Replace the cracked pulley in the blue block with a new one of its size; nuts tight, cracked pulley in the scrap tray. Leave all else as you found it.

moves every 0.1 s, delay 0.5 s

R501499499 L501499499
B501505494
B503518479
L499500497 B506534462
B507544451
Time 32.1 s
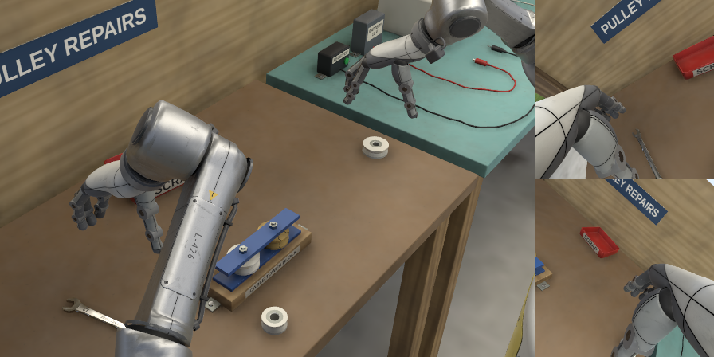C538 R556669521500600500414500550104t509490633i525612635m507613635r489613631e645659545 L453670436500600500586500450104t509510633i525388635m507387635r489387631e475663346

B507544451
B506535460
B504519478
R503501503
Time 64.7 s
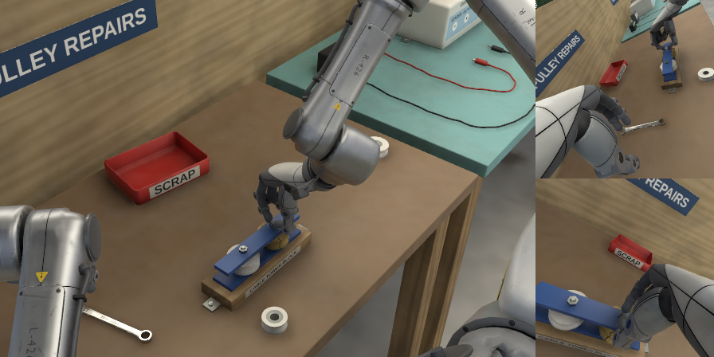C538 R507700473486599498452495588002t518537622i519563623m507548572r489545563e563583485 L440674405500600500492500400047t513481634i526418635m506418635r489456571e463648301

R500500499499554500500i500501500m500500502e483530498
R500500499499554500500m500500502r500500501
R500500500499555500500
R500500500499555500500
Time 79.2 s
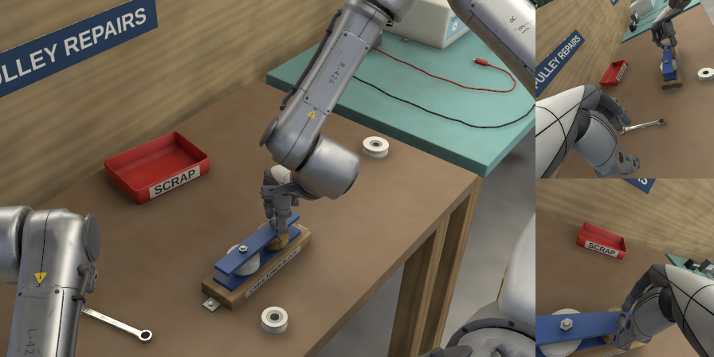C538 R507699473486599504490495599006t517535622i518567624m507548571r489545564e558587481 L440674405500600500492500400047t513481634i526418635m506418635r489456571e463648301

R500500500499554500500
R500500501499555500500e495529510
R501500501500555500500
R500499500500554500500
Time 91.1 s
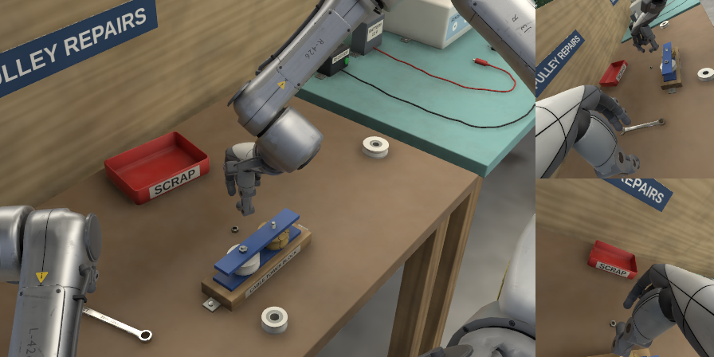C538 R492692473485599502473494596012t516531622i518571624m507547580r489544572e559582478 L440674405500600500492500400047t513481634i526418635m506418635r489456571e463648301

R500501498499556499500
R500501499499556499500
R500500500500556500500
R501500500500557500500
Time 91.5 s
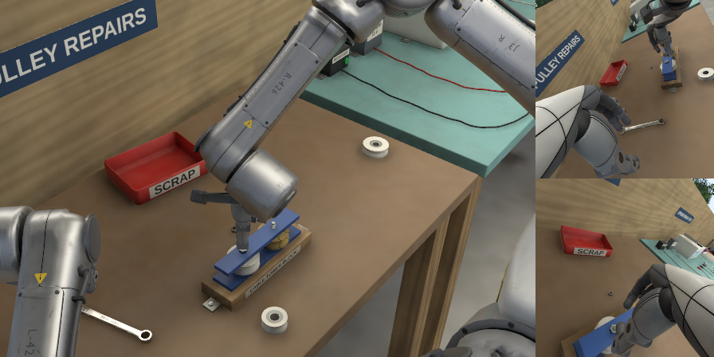C538 R494692458488599509527494596012t516531622i518571624m507547580r489544572e547587464 L440674405500600500492500400047t513481634i526418635m506418635r489456571e463648301

R501501500500557500500e494536515
R501501502500556500500
R501501502500556500500
R501501502499557501500
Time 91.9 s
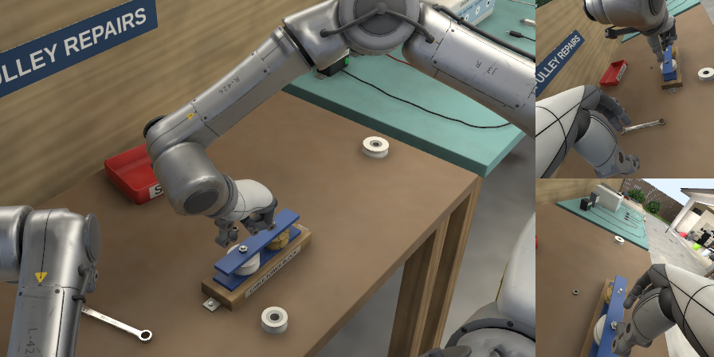C538 R494692458499599515589494546012t516531622i518571624m507547580r489544572e540601464 L440674405500600500492500400047t513481634i526418635m506418635r489456571e463648301

R501500502499557501500e519509539
R502500502499557501500
R502500502499557500500
R502500502499557500500e540489543
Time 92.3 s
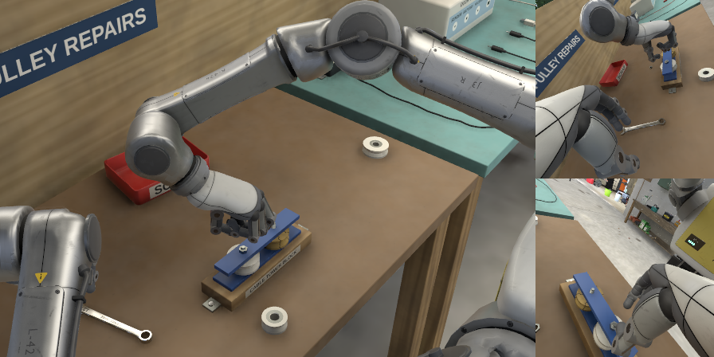C538 R494692458510599512594494467012t516531622i518571624m507547580r489544572e540613473 L440674405500600500492500400047t513481634i526418635m506418635r489456571e463648301

R502500502499557501500
R503499502499557501500
R503499502499558501500
R503499501499558501500
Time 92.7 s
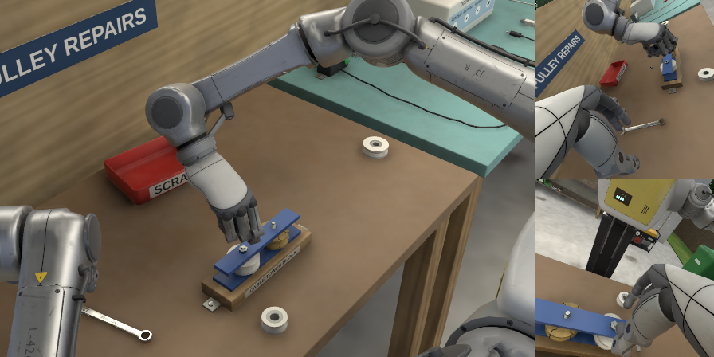C538 R494692458515599501539495408012t516531622i518571624m507547580r489544572e551612490 L440674405500600500492500400047t513481634i526418635m506418635r489456571e463648301

R503499500500557502500
R503500500500557502500
R503499500500557501500
R503499500500555501500
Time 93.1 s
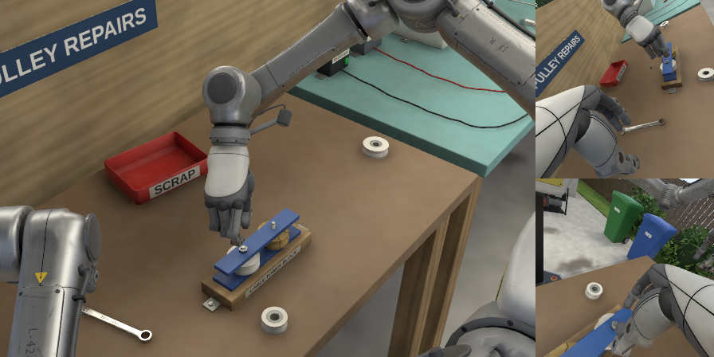C538 R494692458511599490459496409012t516531622i518571624m507547580r489544572e570604505 L440674405500600500492500400047t513481634i526418635m506418635r489456571e463648300

R503500500500552501500e487477477
R504501501501541501500e486489483
R504501501501529500500e488500492
R503500501501515500500e492503497
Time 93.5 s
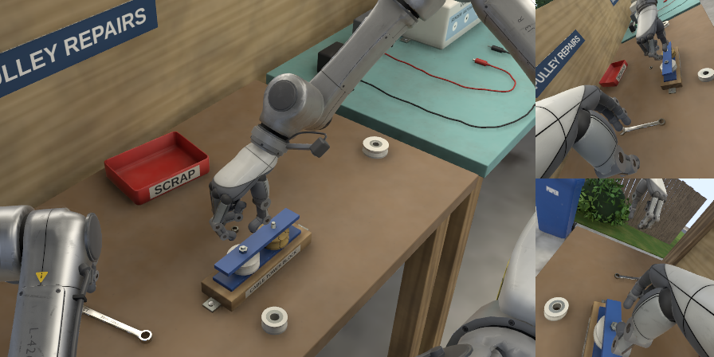C538 R494692458500599485405495469012t516531622i518571624m507547580r489544572e581592506 L440674405500600500492500400047t513481634i526418635m506418635r489456571e463648300

hold
hold
hold
hold
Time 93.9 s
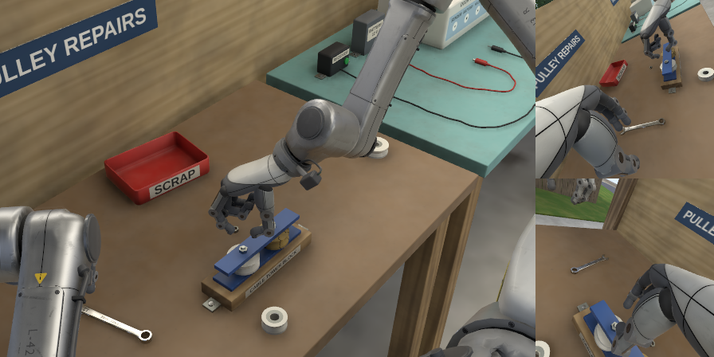C538 R494692458491599488404495528012t516531622i518571624m507547580r489544572e577586499 L440674405500600500492500400047t513481634i526418635m506418635r489456571e463648301

hold
R501508500
R501516500
R501517500
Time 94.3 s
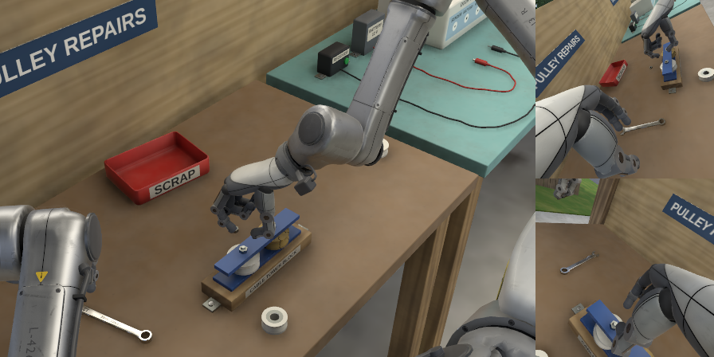C538 R494692458491599489405495532012t516531622i518571624m507547580r489544572e576586499 L440674405500600500492500400047t513481634i526418635m506418635r489456571e463648301

R502513500
R502509500
R502507499
R501504499
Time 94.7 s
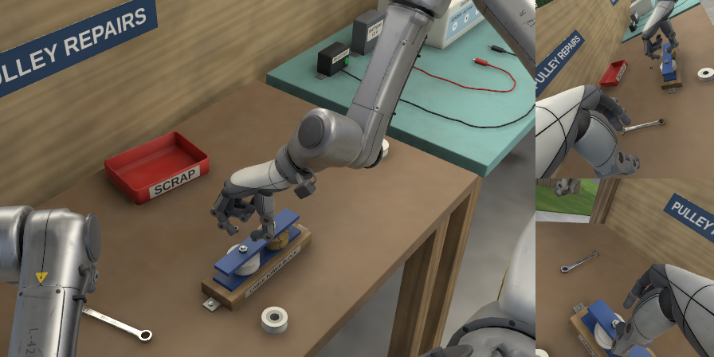C538 R494696458491599489405495532012t516531622i518571624m507547580r489544572e575590500 L440674405500600500492500400047t513481634i526418635m506418635r489456571e463648301

hold
hold
Rt500501500i500498500
Rt501505500i501494500
